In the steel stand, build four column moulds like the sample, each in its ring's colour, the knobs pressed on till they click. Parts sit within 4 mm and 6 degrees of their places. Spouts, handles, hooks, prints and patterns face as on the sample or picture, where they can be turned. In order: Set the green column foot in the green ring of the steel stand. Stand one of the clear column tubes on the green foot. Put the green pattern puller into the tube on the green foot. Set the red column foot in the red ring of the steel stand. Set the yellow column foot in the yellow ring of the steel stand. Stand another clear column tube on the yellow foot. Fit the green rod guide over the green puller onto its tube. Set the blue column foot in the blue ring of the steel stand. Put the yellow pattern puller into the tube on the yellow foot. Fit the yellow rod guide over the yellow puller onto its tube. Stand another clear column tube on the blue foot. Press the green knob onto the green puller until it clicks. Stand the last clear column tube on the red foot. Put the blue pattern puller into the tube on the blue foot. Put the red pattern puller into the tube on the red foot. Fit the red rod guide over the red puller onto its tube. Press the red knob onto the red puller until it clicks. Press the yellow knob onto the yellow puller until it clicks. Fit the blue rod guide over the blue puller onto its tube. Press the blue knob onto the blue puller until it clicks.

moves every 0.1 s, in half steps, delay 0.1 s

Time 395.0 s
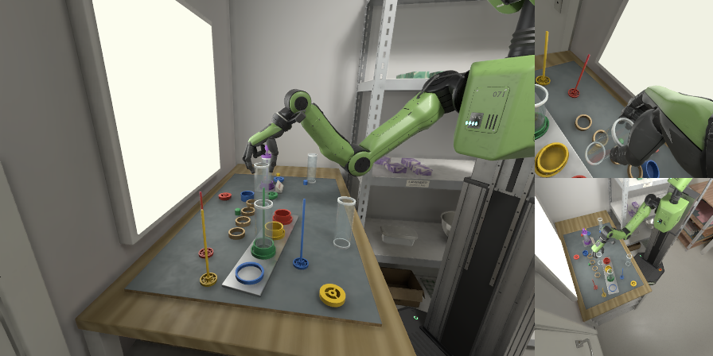C519 R498551423500600500401500489038t515519624i524572625m506572625r490543555e574550444

R541504419500470498500
R531526439500478500500
R517544465500486500500
R509532484
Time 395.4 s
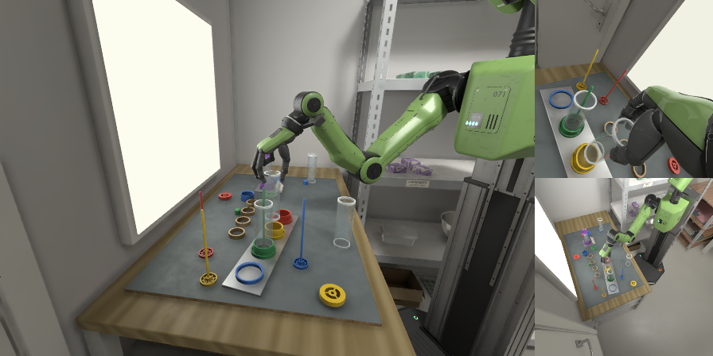C519 R504556410500600500404500472038t515519624i524572625m506572625r490543555e579554436

R503510495
hold
hold
R502500498500498500500
R504502501502496500500
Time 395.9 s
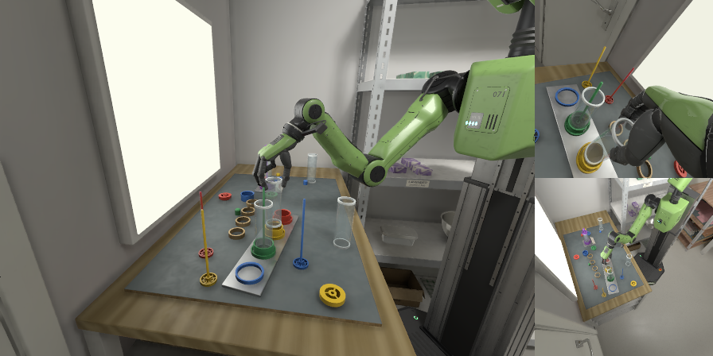C519 R505558409500600500404500471038t515519624i524572625m506572625r490543555e580555436

R504504501
R502504500
R500510500
R500516500
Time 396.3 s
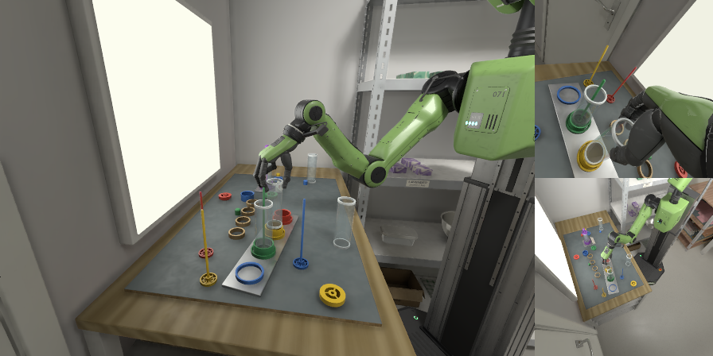C519 R505559409500600501405500470038t515519624i524572625m506572625r490543555e581556436

R500512500
hold
hold
R500518500t503534489i497482495m500483494
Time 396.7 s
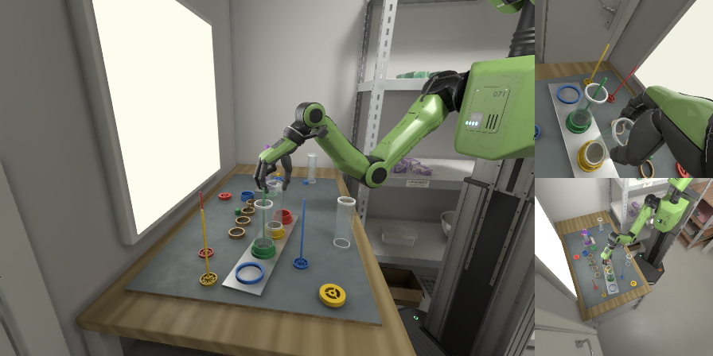C519 R505560409500600501405500470038t515519624i524572625m506572625r490543555e582557436

R500528500t503535488
R502530500
R502534500
R500540500
